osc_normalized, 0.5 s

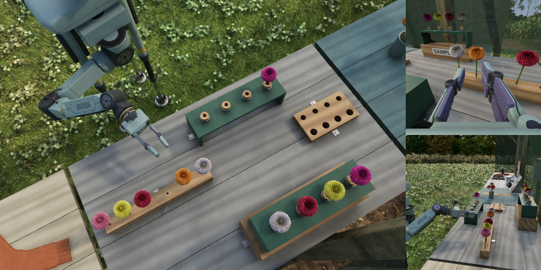R 757 -135 152, 99 9 -14, 9 -100 0, 34. Base. Camera 1174 -210 1212, -31 19 -93, 63 78 -5

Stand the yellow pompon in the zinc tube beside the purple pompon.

[0.052, -0.720, -0.151, 0.000, 0.000, 0.000, 0.43, 0.000, 0.000, 0.000]
